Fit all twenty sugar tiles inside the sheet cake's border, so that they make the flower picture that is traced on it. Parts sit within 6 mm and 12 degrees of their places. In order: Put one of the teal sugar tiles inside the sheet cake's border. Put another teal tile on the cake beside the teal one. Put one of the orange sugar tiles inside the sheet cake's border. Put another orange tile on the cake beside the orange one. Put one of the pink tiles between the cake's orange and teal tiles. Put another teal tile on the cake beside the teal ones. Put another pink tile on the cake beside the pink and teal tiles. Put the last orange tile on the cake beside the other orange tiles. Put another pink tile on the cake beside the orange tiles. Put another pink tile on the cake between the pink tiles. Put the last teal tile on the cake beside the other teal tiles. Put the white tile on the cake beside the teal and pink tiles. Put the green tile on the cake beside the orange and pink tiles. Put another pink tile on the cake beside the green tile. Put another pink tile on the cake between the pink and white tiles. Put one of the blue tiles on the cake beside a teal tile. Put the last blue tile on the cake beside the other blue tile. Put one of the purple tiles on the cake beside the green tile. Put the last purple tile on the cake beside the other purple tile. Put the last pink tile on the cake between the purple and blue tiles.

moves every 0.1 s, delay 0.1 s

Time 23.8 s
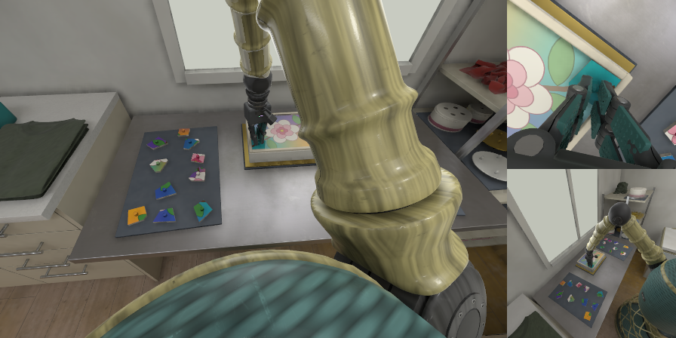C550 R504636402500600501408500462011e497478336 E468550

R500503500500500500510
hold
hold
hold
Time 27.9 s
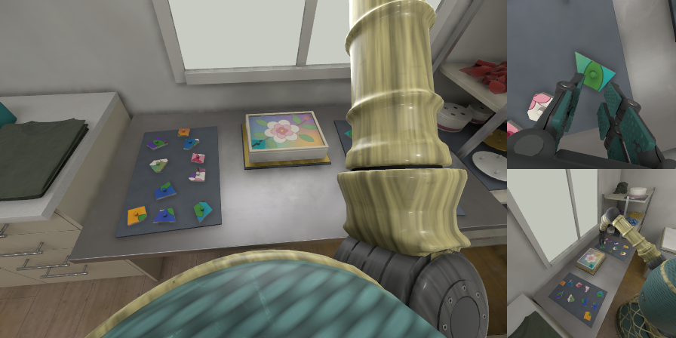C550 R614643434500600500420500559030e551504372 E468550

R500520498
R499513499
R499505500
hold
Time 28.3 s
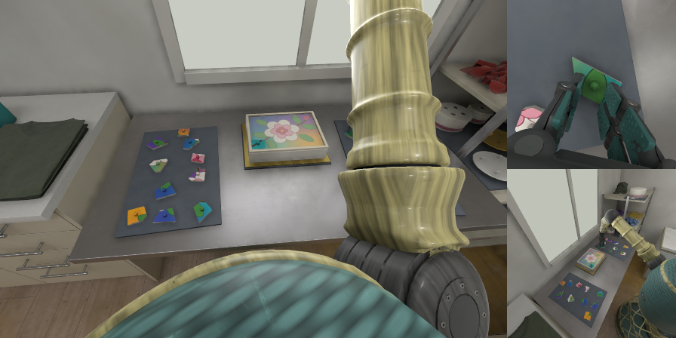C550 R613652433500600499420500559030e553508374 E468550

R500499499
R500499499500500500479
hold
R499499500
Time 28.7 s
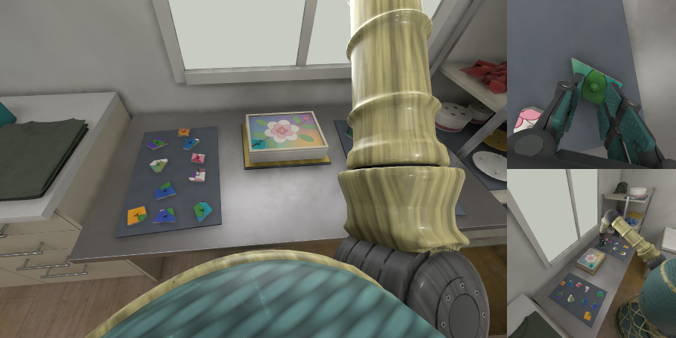C550 R613652433500600499420500559029e553509374 E468550

hold
hold
hold
R500488499
R499474499e492486492
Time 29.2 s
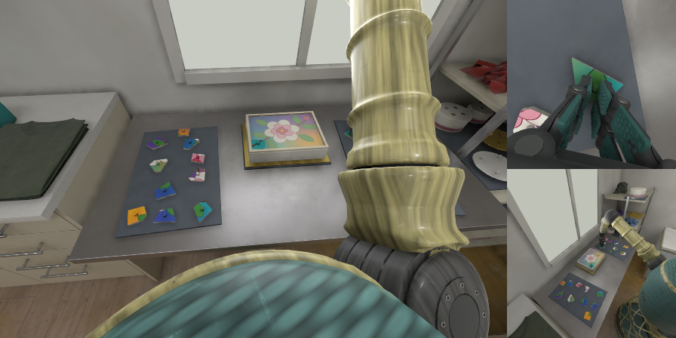C550 R613652433500600499420500559012e553509374 E468550

R496456499501499500500e486476486
R490447497500497500500
R476449492500494500500
R463461486500490500500
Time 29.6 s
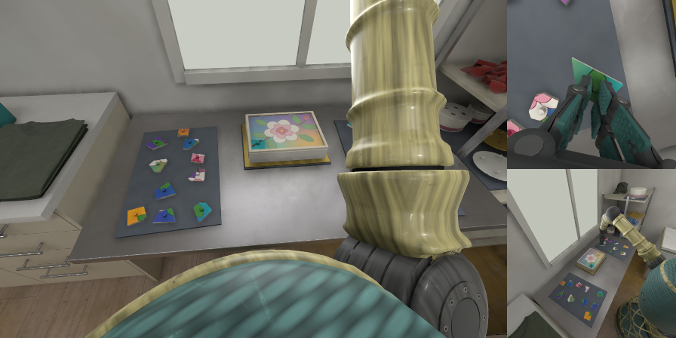C550 R611636432499600500418499558012e548499368 E468550

R451477483500487500500
R444490482499485500500e468478478
R441498481499484500500e468483480
R440499481499483500500e471483480
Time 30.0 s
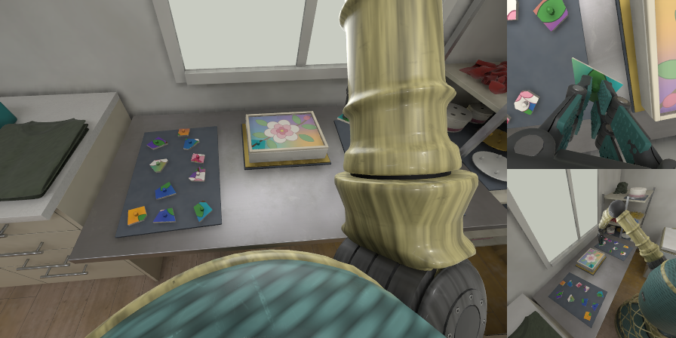C550 R593625426500600500409499542012e536486358 E468550

R441499480499483500500e473484480
R442500480499484500500e474485479
R441500480500484501500e475487479
R441500480500484501500e476488479
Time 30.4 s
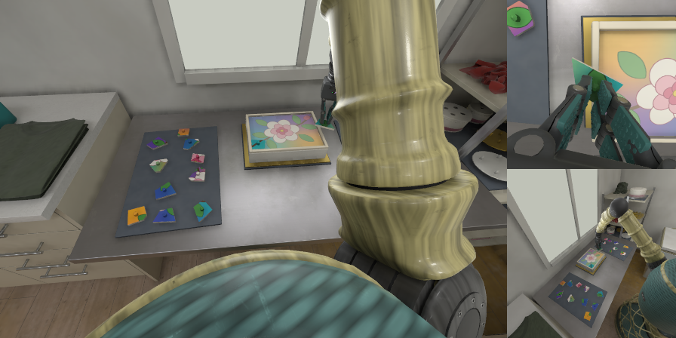C550 R567625418501600500402501519012e524479349 E468550

R440499481500484501500
R440499481499484501500
R442499481499484500500
R444501481500484500500e476494480
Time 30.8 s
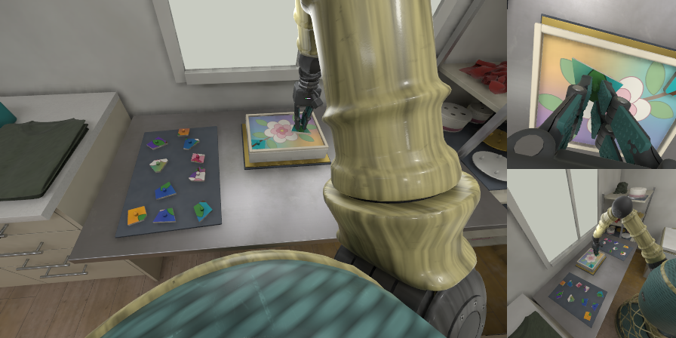C550 R545625411500600500400500498012e513474340 E468550

R451505483500487501500e481498487
R462511487499490501500
R478518493499494501500
R492521498
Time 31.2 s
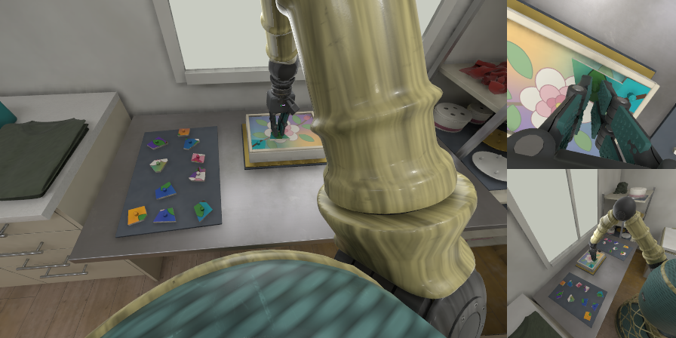C550 R522627403501600500403501475012e503473334 E468550

R498514500
hold
hold
R500499499
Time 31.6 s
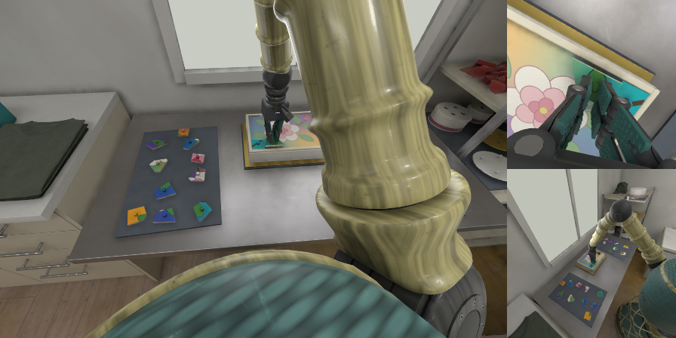C550 R519633402500600499404500473012e503476337 E468550

hold
R501500500
hold
R501500499
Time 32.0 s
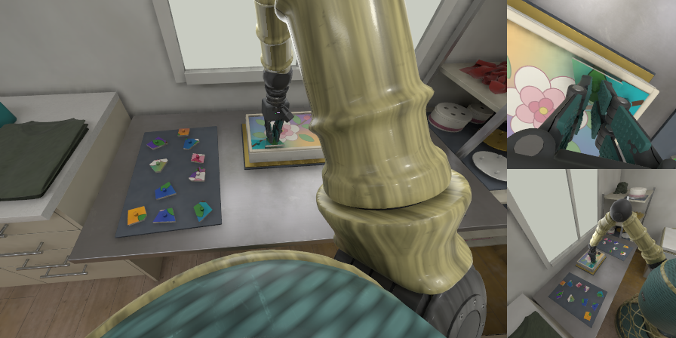C550 R519633402500600499404500473012e504476337 E468550

hold
R501500500
hold
hold
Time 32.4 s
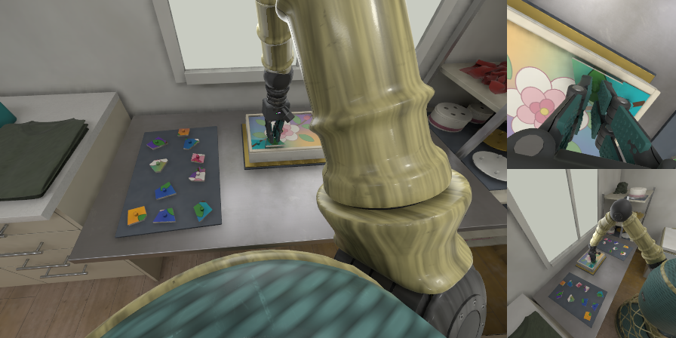C550 R520633402500600499404500473012e504476338 E468550

R499500500
R499502500
R499505500
R499507499
R499505499
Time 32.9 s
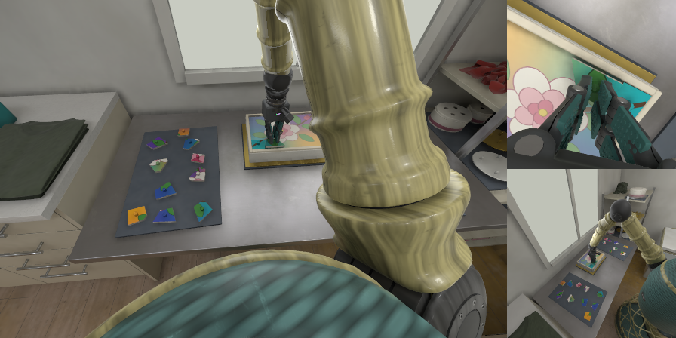C550 R519635402500600499404500473012e504476338 E468550

R498503498
R499502498
R499503499
hold
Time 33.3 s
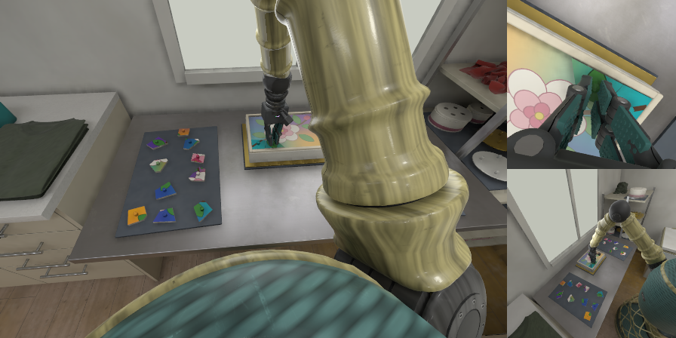C550 R519636401500600499404500473012e504477340 E468550

hold
R500501499500499500510
hold
hold
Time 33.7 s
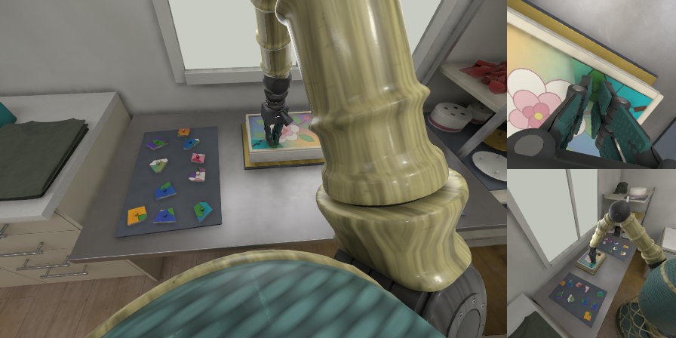C550 R519636401500600499404500473012e505477340 E468550

hold
R500497500
R500487500
R497476499
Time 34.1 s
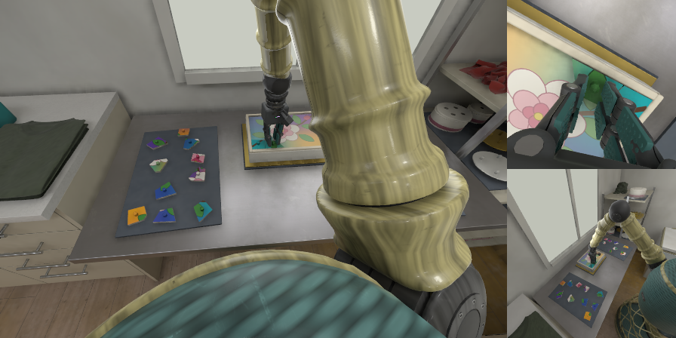C550 R519636401500600499404500473022e505477340 E468550

R487472492501495500500
R474475483500489500513e487484469
R460484476500483500500e483487469
R450494471501479500526
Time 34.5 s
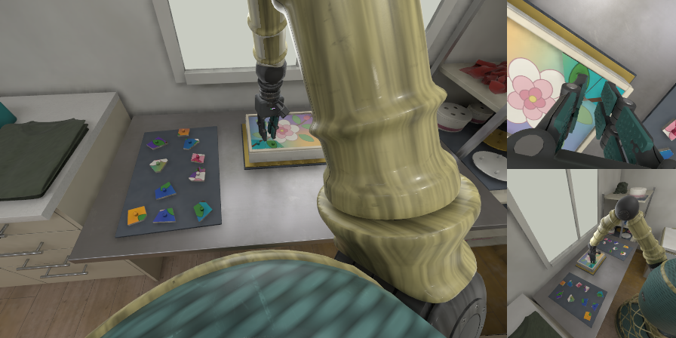C550 R513626398500600500406500465022e502471330 E468550

R446500467500477500500
R445500466500477500513
R445500466500476500500
R445500467500476501508e485497478
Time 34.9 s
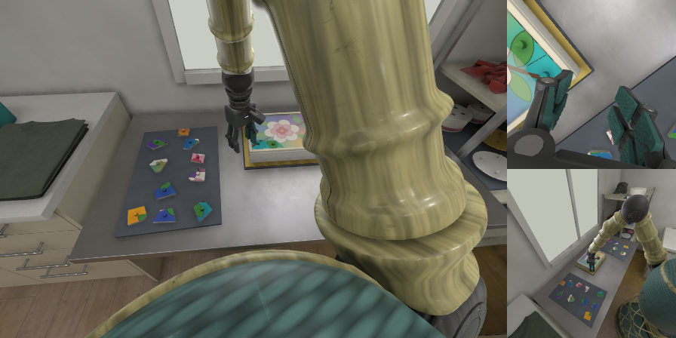C550 R492625385500600501422501437059e494468318 E468550

R445500467499477501500
R445500467499477501500
R445499467499477501500
R445500466499477501500
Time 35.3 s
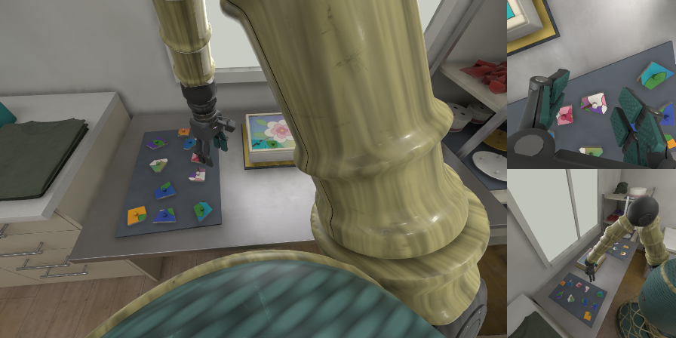C550 R466625369500600501452501412067e487467308 E468550

R445500467499477501500e492500490
R444500467500476501500e498500498
R446500467500477501500e499501502
R445500467499477501500e498504506
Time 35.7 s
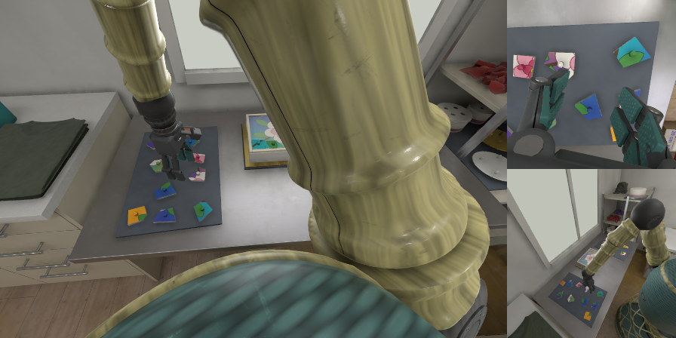C550 R443625355500600501485501401067e482467302 E468550

R445500467499477501500e498506512
R445500467499477501500e495508512
R445500467499476501500e492510514
R447503468500477501500e489514517
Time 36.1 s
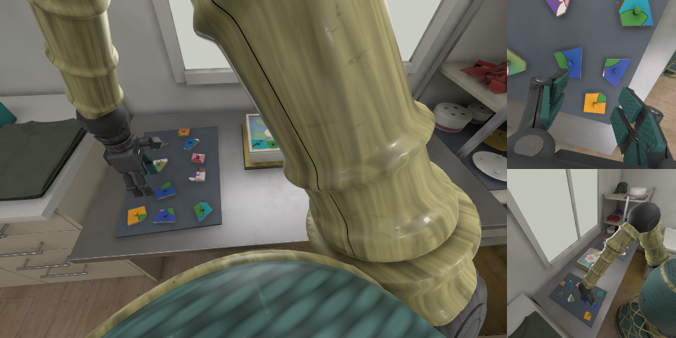C550 R419625341500600500520500402067e479469304 E468550

R453515472500481501500e484521521
R463528478499485501500e480528526
R478532488499491501500e482526523
R491528496e487520518
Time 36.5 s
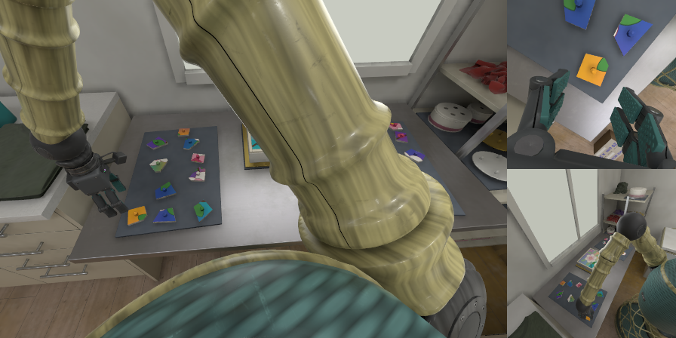C550 R403631331500600500543500410067e472478312 E468550

R498516499500499501500e495511511
hold
R500500500
hold
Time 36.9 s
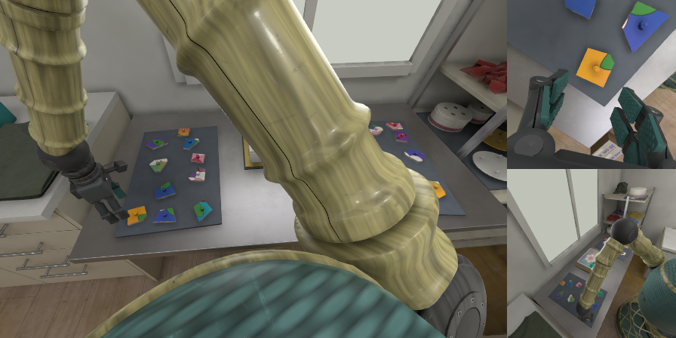C550 R400638329500600500547500411067e469483316 E468550

hold
hold
R502502500500496500463
R504506501500491500500
R506510501500485500500
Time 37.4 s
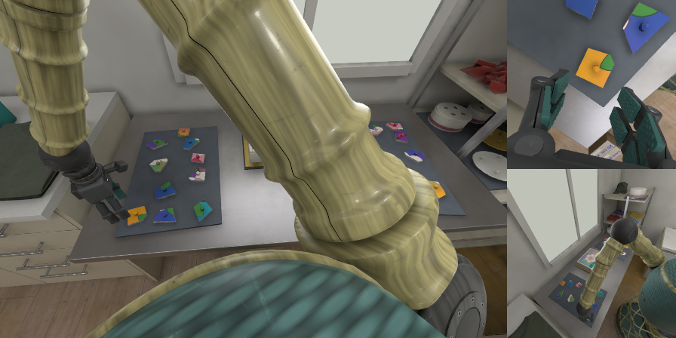C550 R400639329500600500548500412065e469483317 E468550

R507514501500481500500
R507519501500481500500
R506523501500484500500
R503522500500491500500
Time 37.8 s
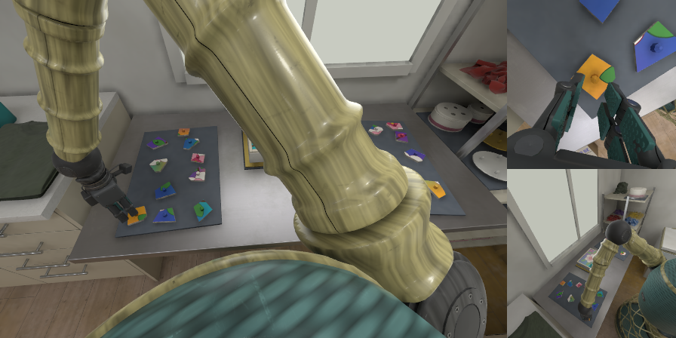C550 R403646330500600500571500429030e469487323 E468550

R501516500500497500479
R500508499
hold
R500500500
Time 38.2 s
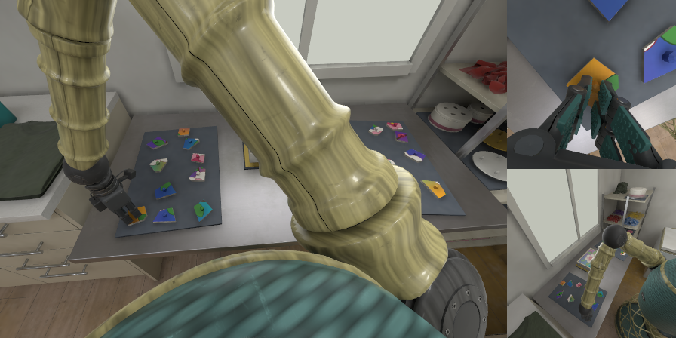C550 R404652330500600499574500433012e466492325 E468550

hold
hold
R500487500
R500472500
R504455502500503500500
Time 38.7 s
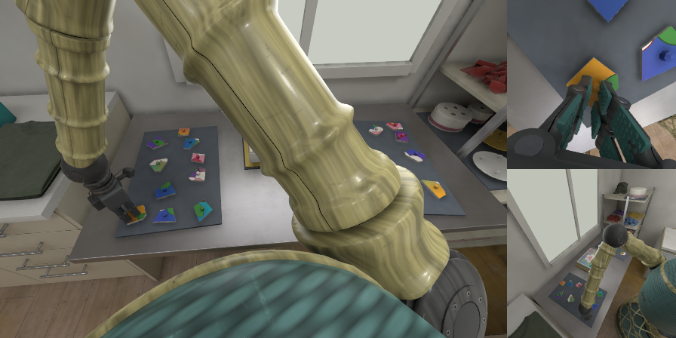C550 R404648330500600500574500433012e468491325 E468550

R511446505500507500500
R525450513500515500500
R541463519500524500500
R552480525500531500500
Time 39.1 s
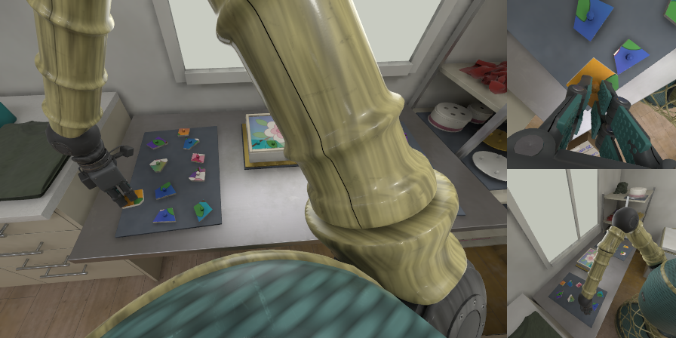C550 R412628334499600500562501422012e482477322 E468550

R557493527500535499500
R559500529499536499500
R559500529500536499500
R560500529500536499500
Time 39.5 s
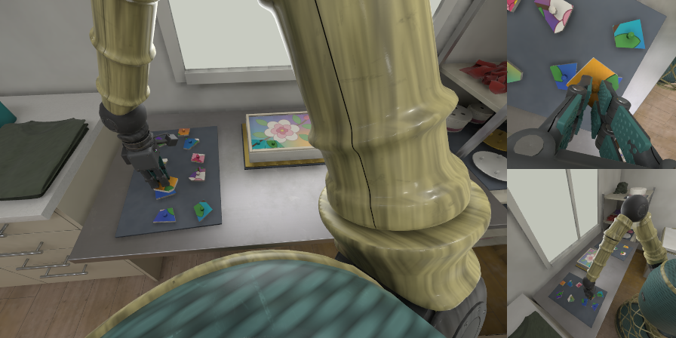C550 R436625345499600500516500401012e495468319 E468550

R560500528500536499500
R560500529500536499500
R560500530500536499500
R560500529501536499500
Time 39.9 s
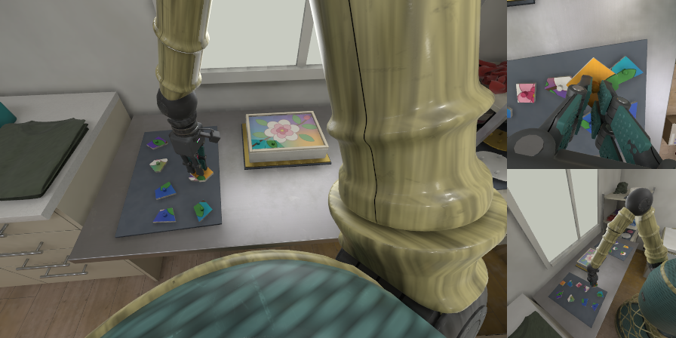C550 R461625357499600500464499407012e505463318 E468550

R559500528501536499500
R560500528500536499500
R559500529500536499500
R561500530500536498500
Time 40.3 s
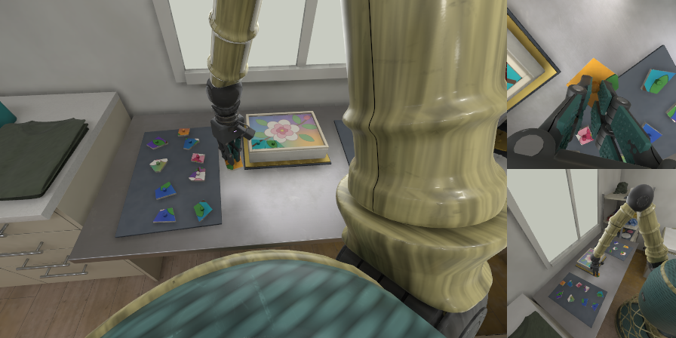C550 R486625369499600500421499438012e515461320 E468550

R560500529501536498500
R559500528501536499500
R559500528501535499500
R561500529500536499500
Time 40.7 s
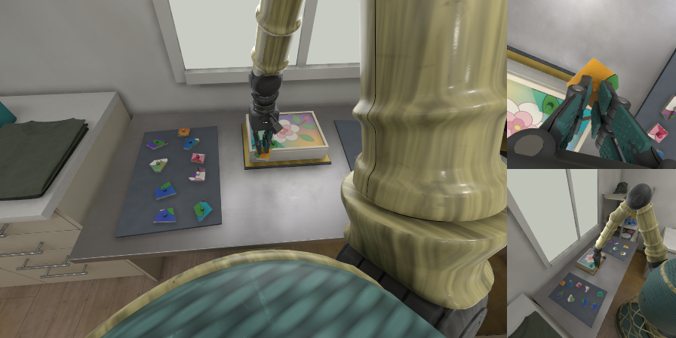C550 R512625381499600500401499487012e522462324 E468550

R560499530500536499500
R559499529500536498500
R559500529501535498500
R560500529501536498500
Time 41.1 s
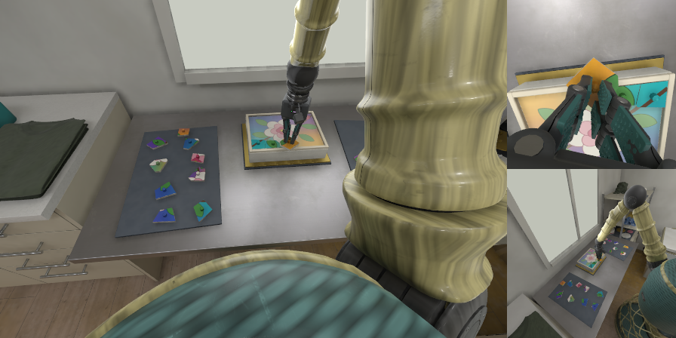C550 R537625393499600500408500539012e528464330 E468550

R559501528500535499500
R552504525500531499500
R542509520501525499500
R525516512501515499500
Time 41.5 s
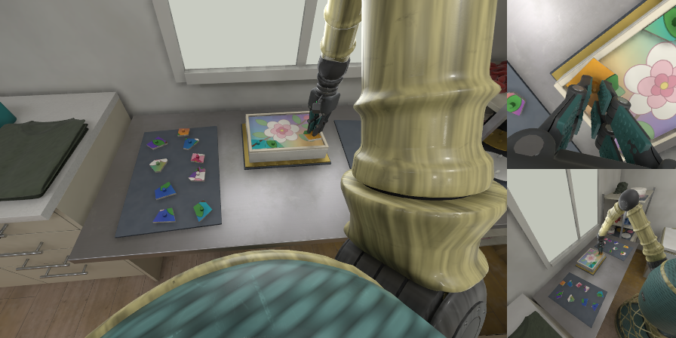C550 R560626404499600500437500577012e532470339 E468550

R510521505500506499500
R502515501
R499505500501500499500
R499499499
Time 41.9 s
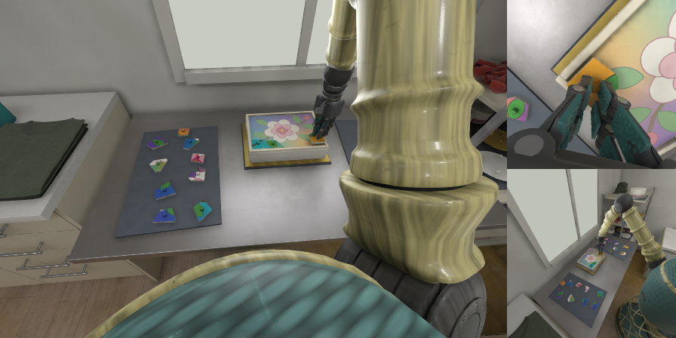C550 R565633406500600499444500583012e535475346 E468550

hold
hold
hold
R499499500
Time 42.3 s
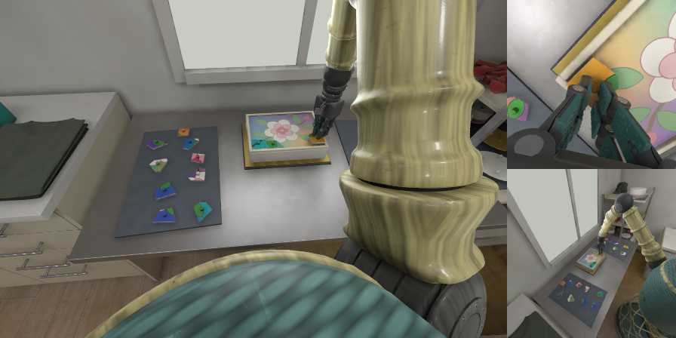C550 R565633406500600500444500583012e535475346 E468550

R498499500
hold
hold
hold
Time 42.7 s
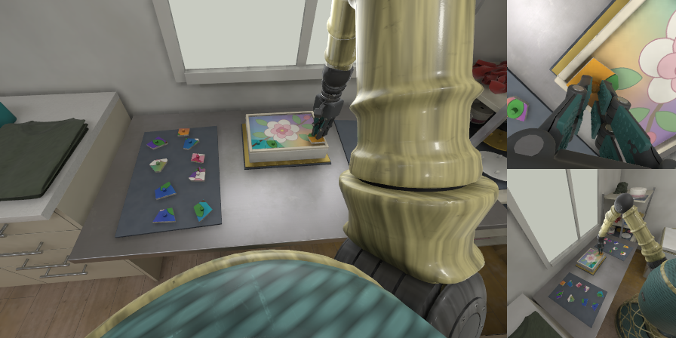C550 R564633406500600500444500583012e534475347 E468550

hold
R500500499
R500502498
R500505498
R500506499
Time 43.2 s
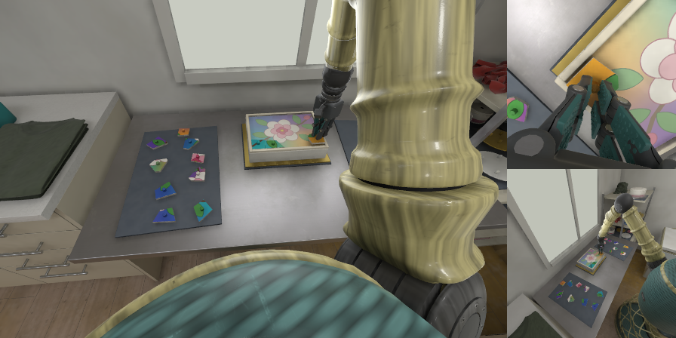C550 R564633406500600500444500583012e535475347 E468550

R501505499
R502503498
R502503498
R500503499
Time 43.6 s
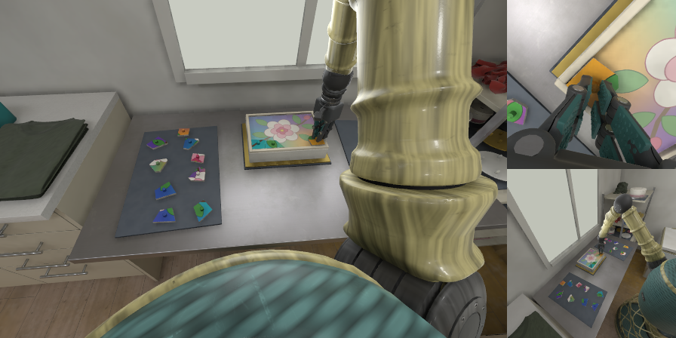C550 R565636405500600500444500583012e536476348 E468550

hold
hold
hold
R500501499500500500510
hold
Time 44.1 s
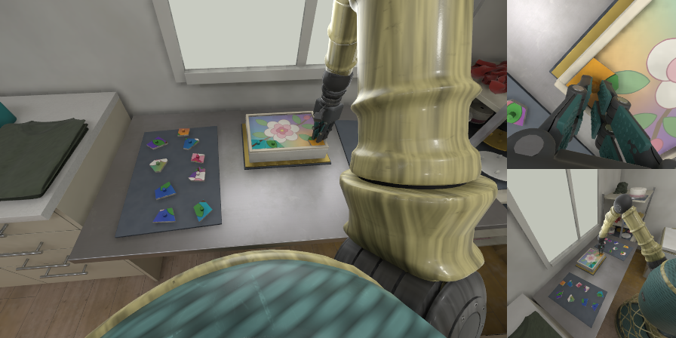C550 R565636405500600500444500583012e536477349 E468550

hold
hold
R500493500
R500481500e490491490
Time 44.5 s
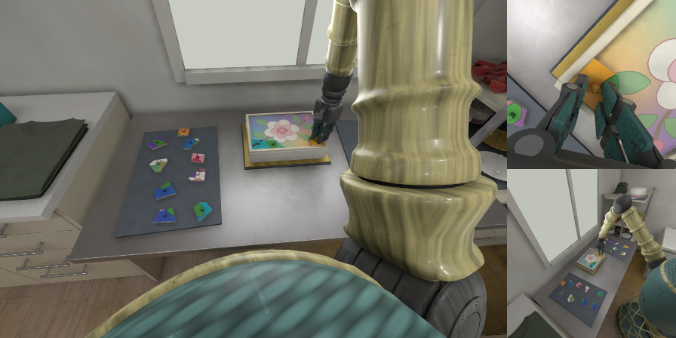C550 R565637405500600500444500583022e536477349 E468550

R506473497500501500500e492486484
R516472491
R532478485500501500513
R547490480500502500500
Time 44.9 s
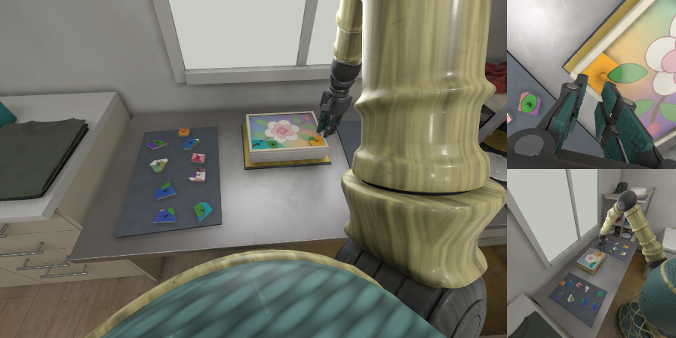C550 R570626403500600500445500584022e535472343 E468550

R553498477499503500523
R555500476
R555499476500502499515
R556499475500503499500
